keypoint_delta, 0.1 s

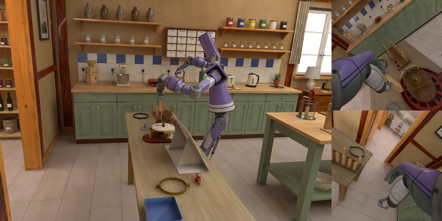R 180 406 2837, 0 100 0, -99 0 -10, 56, tips 15 11 125, 24 82 125, 6 82 125, -10 40 66. L -17 515 2171, 0 100 0, 19 0 -98, 11, tips 15 -29 124, 15 -65 125, 7 -45 63, -10 -42 56. Base. Camera 779, 1 27 96, 100 -5 0

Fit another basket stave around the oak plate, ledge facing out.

R500500500505500500496500499t500500499i500500500m500500500r500500500 L500513499498500511502500490t501486496i502514496m500500500r500500501 B500500500
